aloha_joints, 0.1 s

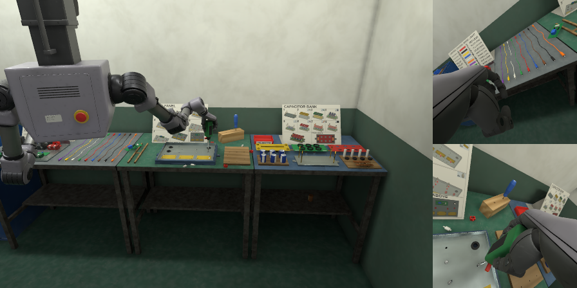R joints 36 28 54 -2 -65 47, 599 -605 969, 3 4 -100, 54 -84 -1, 35, tips 16 20 124, 23 71 126, 5 71 125, -13 69 121, -32 65 109. L joints 2 12 125 10 -89 6, 459 309 1007, 0 0 -100, -100 0 0, 6, tips 16 -31 108, 22 -61 109, 5 -43 74, -11 -40 66, -27 -38 60. Torso joints 552. Base. Camera -1062 -329 1599, 90 -18 -40, -20 -98 -1
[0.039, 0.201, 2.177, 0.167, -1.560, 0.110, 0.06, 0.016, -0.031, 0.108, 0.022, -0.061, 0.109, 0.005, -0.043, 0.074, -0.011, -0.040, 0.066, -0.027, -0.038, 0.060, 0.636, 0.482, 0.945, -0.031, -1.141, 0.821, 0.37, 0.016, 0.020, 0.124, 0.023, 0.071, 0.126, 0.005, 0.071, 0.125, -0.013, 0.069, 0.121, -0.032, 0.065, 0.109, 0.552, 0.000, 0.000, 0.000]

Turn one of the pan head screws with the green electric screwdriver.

[0.040, 0.200, 2.176, 0.166, -1.560, 0.109, 0.06, 0.016, -0.032, 0.108, 0.022, -0.061, 0.109, 0.005, -0.043, 0.074, -0.011, -0.040, 0.066, -0.027, -0.037, 0.059, 0.639, 0.484, 0.948, -0.029, -1.147, 0.818, 0.21, 0.021, 0.065, 0.105, 0.021, 0.045, 0.117, 0.005, 0.056, 0.121, -0.013, 0.063, 0.120, -0.032, 0.065, 0.109, 0.553, 0.000, 0.000, 0.000]
